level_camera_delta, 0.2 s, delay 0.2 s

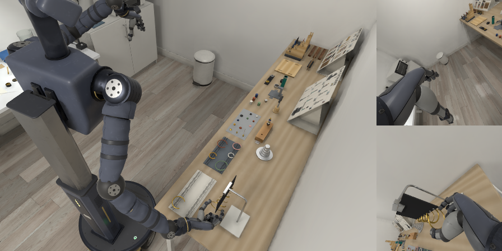R 146 1020 442, 58 -1 81, 79 25 -56, 34, tips 13 12 124, 15 79 125, 6 44 65, -10 43 57, -22 42 52. L -248 623 1187, 0 100 0, -43 0 -90, 96, tips 15 12 123, 21 -106 124, 4 -106 125, -13 -107 122, -28 -104 102. Base. Camera 1945, 2 74 67, 100 -3 0

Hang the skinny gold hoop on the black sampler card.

R503500497500500500485t502508499i501492499m500500500r500500500l500500500 L500500500 B500500500
